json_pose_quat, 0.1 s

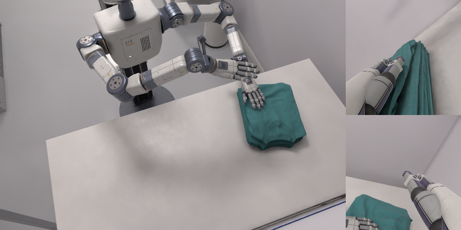R 545 263 383, -2 39 -92, 55 77 31, 30, tips 55 104 74, 27 144 97, 5 154 102, -18 145 97, -40 123 85. L 553 423 32, 41 -7 -91, -90 14 -42, 29, tips 56 -104 75, 27 -143 97, 4 -153 102, -18 -145 98, -40 -123 86. Base. Camera 1057 -245 1333, -43 18 -89, 46 89 -4
{"right": {"position": [0.545, 0.263, 0.383], "rotation": [0.069, -0.282, -0.939, -0.186], "gripper": 0.030, "thumb": [0.055, 0.104, 0.074], "index": [0.027, 0.144, 0.097], "middle": [0.005, 0.154, 0.102], "ring": [-0.018, 0.145, 0.097], "little": [-0.040, 0.123, 0.085]}, "left": {"position": [0.553, 0.423, 0.032], "rotation": [0.137, -0.635, 0.742, -0.164], "gripper": 0.029, "thumb": [0.056, -0.104, 0.075], "index": [0.027, -0.143, 0.097], "middle": [0.004, -0.153, 0.102], "ring": [-0.018, -0.145, 0.098], "little": [-0.040, -0.123, 0.086]}, "base": [0.000, 0.000, 0.000]}

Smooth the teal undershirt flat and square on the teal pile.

{"right": {"gripper": 0.029, "thumb": [0.056, 0.104, 0.074], "index": [0.026, 0.143, 0.097], "middle": [0.005, 0.153, 0.102]}, "left": {"position": [0.552, 0.422, 0.027], "rotation": [0.138, -0.635, 0.742, -0.164], "gripper": 0.030, "index": [0.027, -0.144, 0.096], "middle": [0.004, -0.152, 0.103]}}
